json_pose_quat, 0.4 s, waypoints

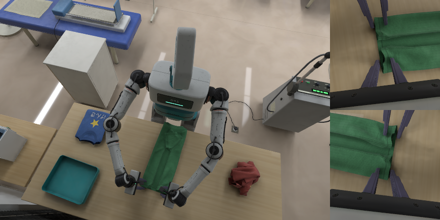R 578 -80 798, -9 35 -93, 100 0 -10, 33. L 585 56 798, -11 -33 -94, -99 7 10, 34. Base. Camera 674 56 2100, -45 -9 -89, -25 97 2
{"right": {"position": [0.578, -0.080, 0.798], "rotation": [0.158, -0.702, -0.689, -0.090], "gripper": 0.033}, "left": {"position": [0.585, 0.056, 0.798], "rotation": [0.158, 0.677, -0.714, 0.083], "gripper": 0.034}, "base": [0.000, 0.000, 0.000]}

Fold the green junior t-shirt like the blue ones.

{"right": {"position": [0.572, -0.080, 0.797], "gripper": 0.013}, "left": {"position": [0.578, 0.057, 0.796], "gripper": 0.013}}
